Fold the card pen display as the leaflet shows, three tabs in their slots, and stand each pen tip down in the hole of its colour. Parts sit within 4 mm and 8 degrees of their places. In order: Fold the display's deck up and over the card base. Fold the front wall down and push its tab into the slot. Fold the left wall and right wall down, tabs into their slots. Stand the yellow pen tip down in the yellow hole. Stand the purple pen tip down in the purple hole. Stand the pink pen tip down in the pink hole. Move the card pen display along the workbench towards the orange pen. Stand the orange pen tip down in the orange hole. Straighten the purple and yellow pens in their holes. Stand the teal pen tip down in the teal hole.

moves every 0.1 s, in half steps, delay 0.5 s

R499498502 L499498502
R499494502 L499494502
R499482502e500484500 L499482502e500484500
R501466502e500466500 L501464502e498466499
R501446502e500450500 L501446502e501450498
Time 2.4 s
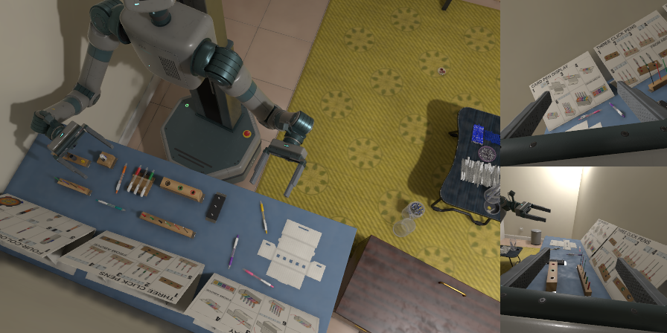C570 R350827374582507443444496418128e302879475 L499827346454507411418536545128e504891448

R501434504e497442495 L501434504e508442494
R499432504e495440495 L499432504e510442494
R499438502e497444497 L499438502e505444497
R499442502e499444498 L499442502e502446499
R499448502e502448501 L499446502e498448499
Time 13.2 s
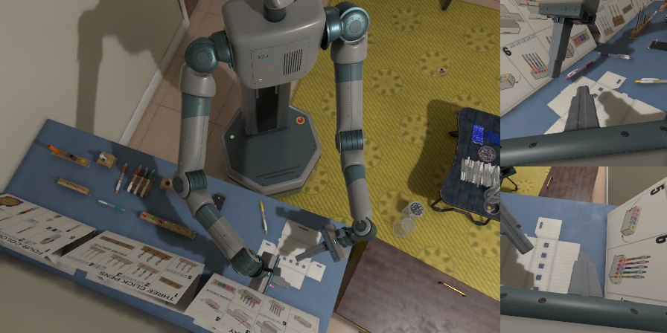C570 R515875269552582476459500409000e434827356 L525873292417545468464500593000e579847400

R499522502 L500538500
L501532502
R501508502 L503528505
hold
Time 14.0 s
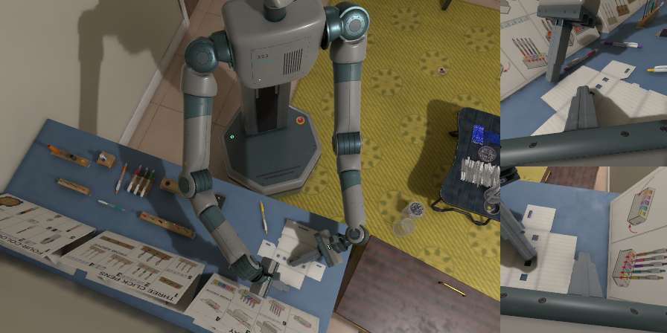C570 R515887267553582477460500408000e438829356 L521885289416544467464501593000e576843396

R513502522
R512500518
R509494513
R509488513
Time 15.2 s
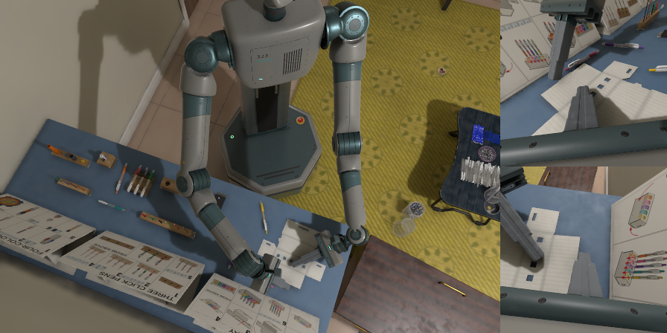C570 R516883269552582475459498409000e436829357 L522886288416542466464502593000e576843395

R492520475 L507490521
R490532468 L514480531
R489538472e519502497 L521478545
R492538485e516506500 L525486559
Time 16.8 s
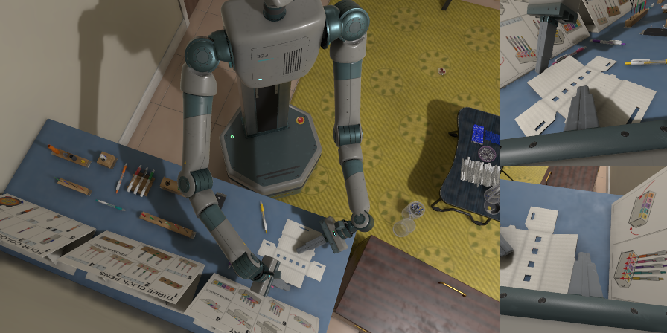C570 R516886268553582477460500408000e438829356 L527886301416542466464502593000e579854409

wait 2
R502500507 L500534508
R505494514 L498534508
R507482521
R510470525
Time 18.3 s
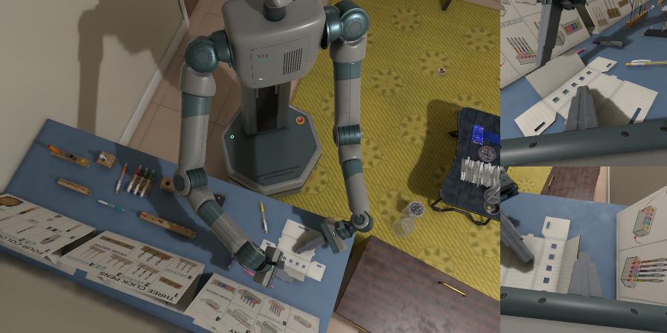C570 R519877277552582475459499409000e433831359 L526886301416542466464502593000e579854408

R474512437
R465518416
R464526418
R476538444
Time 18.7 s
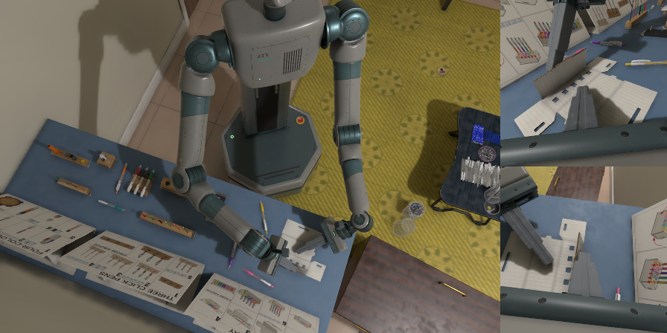C570 R523878284552582476459499409000e431834361 L526886301416542466464502593000e579854408

R488548476
R508542517e501526521
R524528548
R532514567
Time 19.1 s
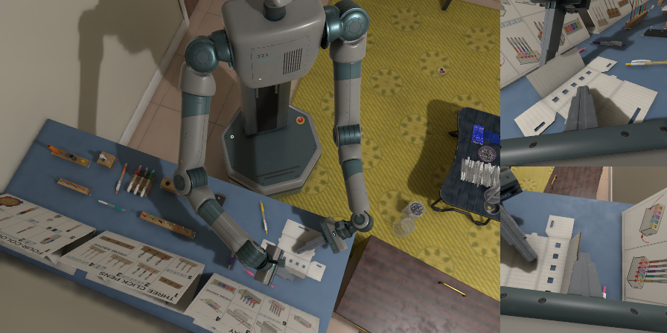C570 R518881273553582477460500408000e435830357 L527886300416542466463502593000e579854408

R533506569
R526504555
R519502536
R510494517
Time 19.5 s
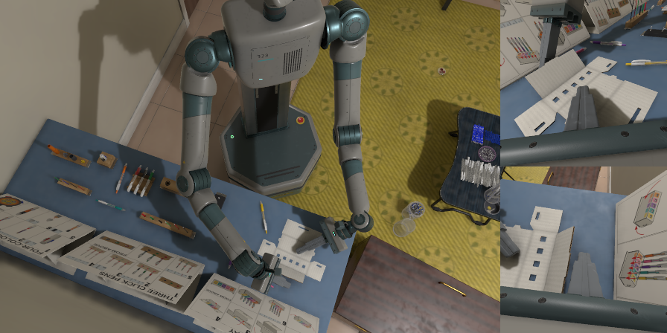C570 R518887272553582477460500408000e436832358 L526886301416542466463502593000e579854408

R508486510500500500500
R507476512
R508470515
R510468517 L502534509
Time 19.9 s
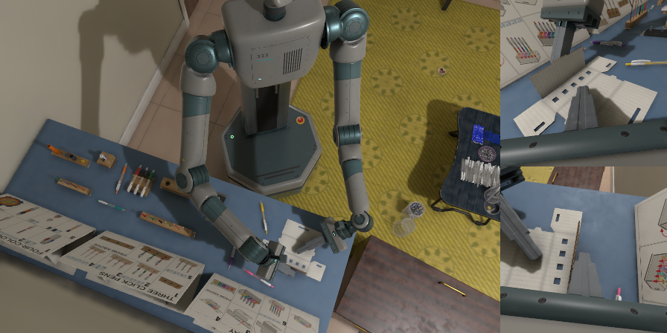C570 R522887282552582477460500409000e434836363 L526886301416542466464502593000e579854408

R511470520
R511474520
R511482513
R499498489
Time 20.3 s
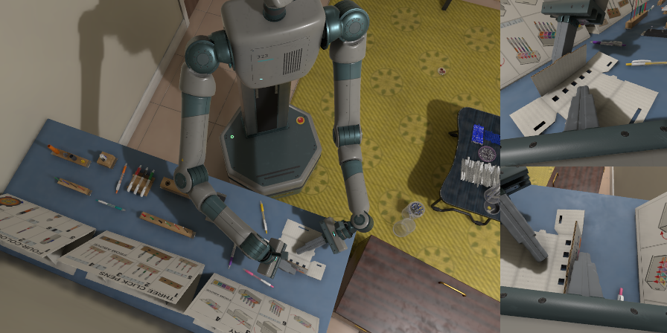C570 R522884283552582476459499409000e433836363 L526886300416542466464502593000e579854408

R486514459 L502534509
R476522437 L502520509
R471526432 L504504509
R477528448 L519490515
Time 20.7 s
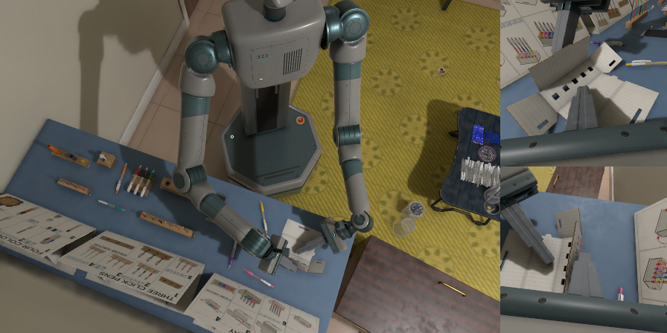C570 R523879285552582475459499409000e432835362 L526885300416542466464502593000e579854408

R484524467 L539480523
R493518488 L563478534
R498512499 L580488543
R502508507 L580504543
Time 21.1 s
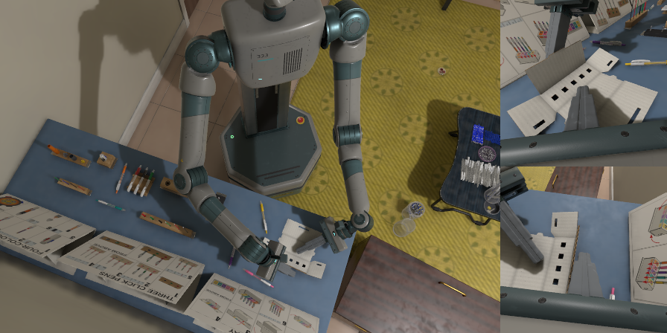C570 R520882277553582477460500408000e434833359 L527885301416543467464501593000e579854409

R504508509 L570518534
R505506512 L546536523
R505504514 L522546512
R505502512 L509538506
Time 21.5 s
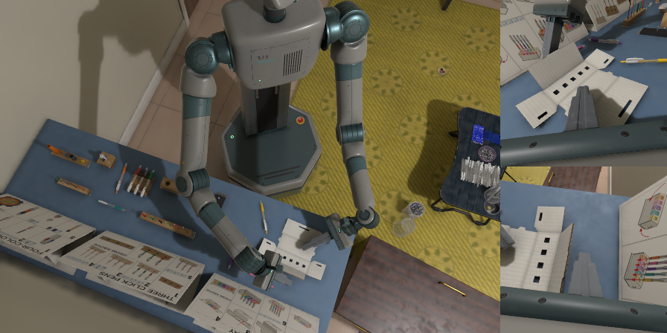C570 R518886272553582477460500408000e435832358 L535883306417545467463500593000e584856413

hold
hold
L501534504
hold
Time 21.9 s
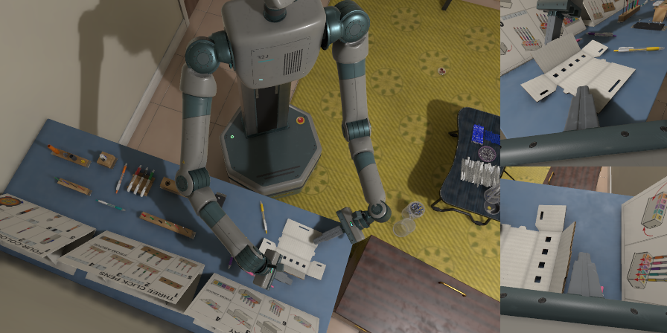C570 R518886274553582477460500409000e435832359 L544885309417544467464501593000e589857417

hold
R512502526
R522502549500502500500
R525502559
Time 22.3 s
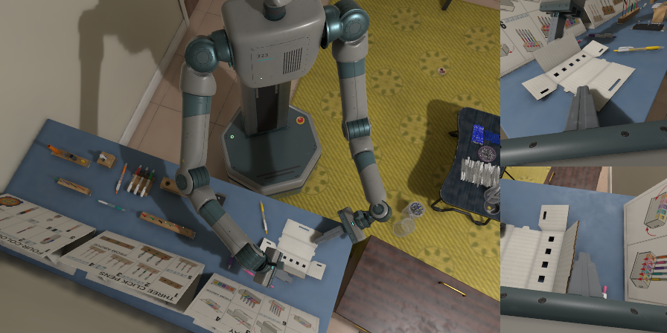C570 R519886275552582476460500409000e435833359 L544886309416542466464502593000e589857416

R522500549e485524525
R517488536
R517472529
R518458532
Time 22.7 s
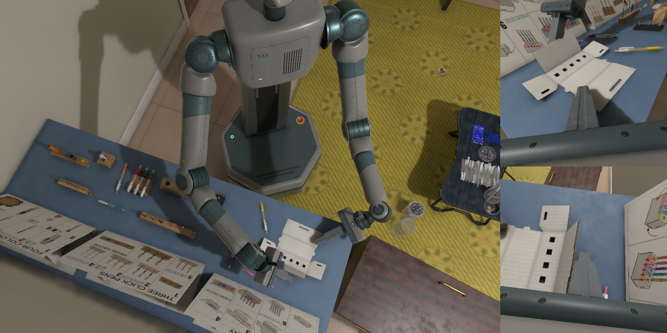C570 R520886278553582476459500409000e434834361 L544886309416542466464502593000e589857416

R524448542
R529446552
R533448561
R537452568
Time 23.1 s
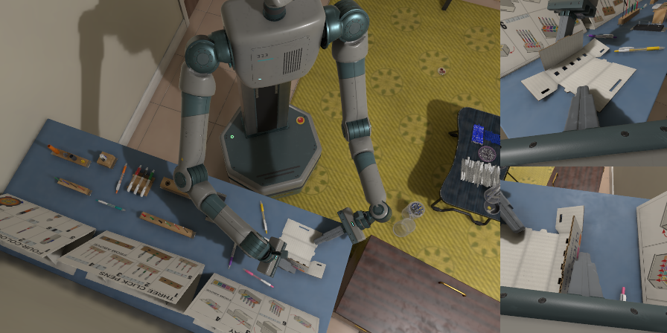C570 R522884284552582475458499409000e432837363 L544886309416542466464502593000e589857416

R538458573
R540468573
R540480573
R538494573
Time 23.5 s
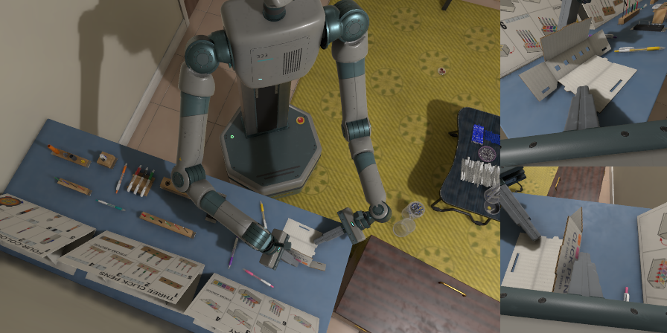C570 R525875291552582475458499409000e430836363 L544886309416542466464502593000e589857416

R535506568
R531516560
R526522549
R519520536
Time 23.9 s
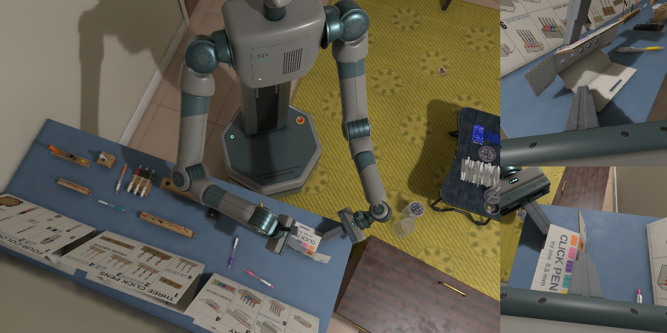C570 R531868303552582475458499409000e431838365 L544886309416542466464502593000e589857416

R515516527
hold
hold
R503506503
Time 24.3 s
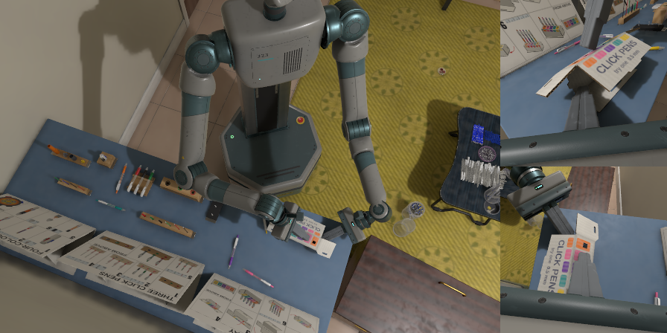C570 R536869314552582476458499409000e432841368 L544886309416542466463502593000e589857416

hold
hold
hold
L502520509
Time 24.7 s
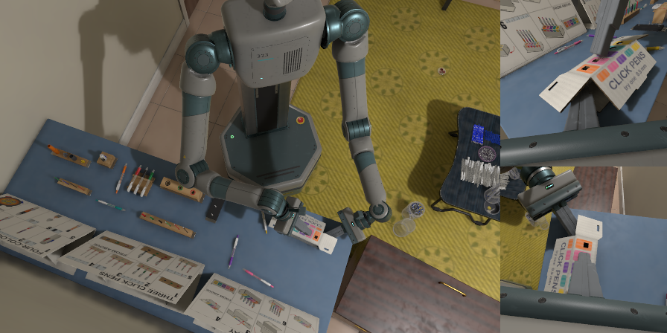C570 R537870316553582476459500409000e433842369 L544886309416542466463502593000e589857416

L505506512506502493500
L518490517
L538476521504502495500
L569454529
L593440538501504496500
